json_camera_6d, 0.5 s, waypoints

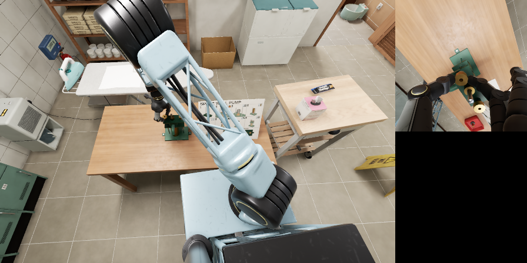R -203 -94 1026, 0 49 87, 49 -76 43, 24, tips 0 -24 175, 30 112 167, 0 23 178, -30 112 167. Base. Camera 1882, 0 -49 -87
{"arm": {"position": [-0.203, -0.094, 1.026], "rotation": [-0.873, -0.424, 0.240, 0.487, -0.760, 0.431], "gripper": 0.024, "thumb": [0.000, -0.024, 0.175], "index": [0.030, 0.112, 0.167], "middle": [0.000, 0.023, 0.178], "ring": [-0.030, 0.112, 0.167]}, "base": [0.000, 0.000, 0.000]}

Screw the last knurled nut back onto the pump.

{"arm": {"position": [-0.203, -0.094, 1.026], "rotation": [-0.968, -0.220, 0.121, 0.251, -0.845, 0.472], "gripper": 0.030, "thumb": [0.000, -0.028, 0.175], "index": [0.030, 0.118, 0.163], "middle": [0.000, 0.027, 0.177], "ring": [-0.030, 0.118, 0.163]}, "base": [0.000, 0.000, 0.000]}
